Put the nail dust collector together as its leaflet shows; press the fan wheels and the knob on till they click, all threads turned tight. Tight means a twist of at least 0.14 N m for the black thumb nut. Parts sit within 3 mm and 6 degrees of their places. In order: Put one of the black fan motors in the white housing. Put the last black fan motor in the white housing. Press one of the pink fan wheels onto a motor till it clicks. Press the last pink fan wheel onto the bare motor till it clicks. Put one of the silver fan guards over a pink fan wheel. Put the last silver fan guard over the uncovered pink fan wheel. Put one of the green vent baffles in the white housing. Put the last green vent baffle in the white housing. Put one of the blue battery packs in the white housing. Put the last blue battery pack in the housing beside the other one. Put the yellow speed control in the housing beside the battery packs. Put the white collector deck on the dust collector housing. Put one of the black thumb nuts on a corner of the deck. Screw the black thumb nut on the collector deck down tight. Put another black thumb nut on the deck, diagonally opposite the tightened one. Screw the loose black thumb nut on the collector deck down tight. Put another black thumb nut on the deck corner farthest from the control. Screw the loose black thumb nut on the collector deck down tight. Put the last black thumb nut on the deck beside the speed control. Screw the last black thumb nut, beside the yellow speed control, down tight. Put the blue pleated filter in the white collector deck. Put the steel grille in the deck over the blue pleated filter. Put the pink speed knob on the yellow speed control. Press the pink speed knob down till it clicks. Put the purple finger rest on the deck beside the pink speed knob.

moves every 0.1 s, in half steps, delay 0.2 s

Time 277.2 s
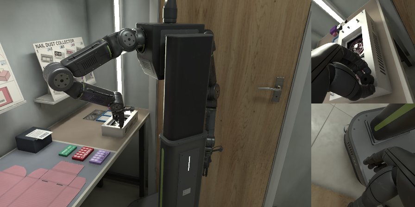C520 R588717551529582549458557429081t513490603i518589604m503590605r489590602l476588586e582596567 L458635531500600500507500400015t513475605i520447606m506447606r492466555l482467550e410552466

L500500498498584500500t501486495i499507497m499508496l500500498
L499500498498604500500r500500497
L498498500500608500500t500488496l501500498
L498498500500604498500t500489496r500500498l501500498
L498498501502598499500r500500498
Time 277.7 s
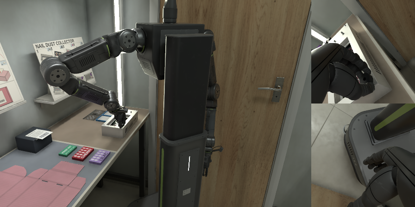C520 R587717551529582549458557429081t513490603i518589604m503590605r489590602l476588586e582596567 L458636531499600499462498408013t513473604i520448605m504447605r492466553l482467548e405545471

L498496501502594499500
L498498501502602499500r500500498l500500498
L498498501500614498500
L500498500499626498500e478512596
L500498500499632498500t498490497r500499498l500499498
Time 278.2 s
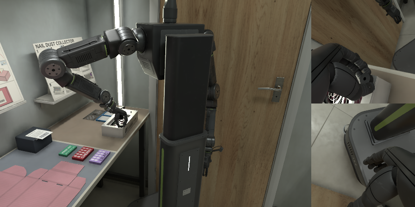C520 R588717551529582549458557429081t513490603i518589604m503590605r489590602l476588586e582596567 L458636531498600500410499456013t514473604i520448605m504447605r492466550l482467545e399543484

L500498500499634498500
L500496502498634500500
L500498502498634501500e506526623
L500498502498632501500r499499499l500499500
L500498502498606501500
